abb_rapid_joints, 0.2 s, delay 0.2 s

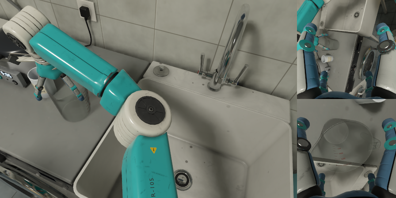R joints 93 42 -53 64 71 -102 103, 637 -235 458, 29 -9 -95, 38 -90 20, 126, tips 0 -82 117, 81 0 118, 0 81 118, -81 0 118. L joints 97 44 -21 115 -75 89 -74, 327 30 654, 18 -72 -67, -98 -12 -13, 126, tips 0 73 123, 73 0 123, 0 -73 123, -73 0 123. Torso joints 331. Camera 136 -287 899, 59 -26 -76, -38 -93 3
T_ROB_R: MoveAbsJ [93.5,42.1,-53.2,63.8,71.0,-101.7,103.0], vmax, fine, tool0;
T_ROB_R: g_MoveTo 126.1;
T_ROB_R: Set_thumb [0.0,-82.0,117.0];
T_ROB_R: Set_index [80.6,0.0,118.1];
T_ROB_R: Set_middle [0.0,80.6,118.1];
T_ROB_R: Set_ring [-80.5,0.0,118.1];
T_ROB_L: MoveAbsJ [97.1,44.2,-21.3,114.6,-75.0,88.7,-74.4], vmax, fine, tool0;
T_ROB_L: g_MoveTo 126.1;
T_ROB_L: Set_thumb [0.0,72.7,123.1];
T_ROB_L: Set_index [72.8,0.0,123.1];
T_ROB_L: Set_middle [0.0,-72.8,123.1];
T_ROB_L: Set_ring [-72.8,0.0,123.1];
Set_torso [330.6];

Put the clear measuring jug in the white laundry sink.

T_ROB_R: MoveAbsJ [89.1,42.5,-53.4,67.5,69.4,-99.1,105.0], vmax, fine, tool0;
T_ROB_R: Set_thumb [0.0,-82.9,117.0];
T_ROB_R: Set_index [83.4,0.0,117.1];
T_ROB_R: Set_middle [0.0,83.4,117.1];
T_ROB_R: Set_ring [-83.4,0.0,117.1];
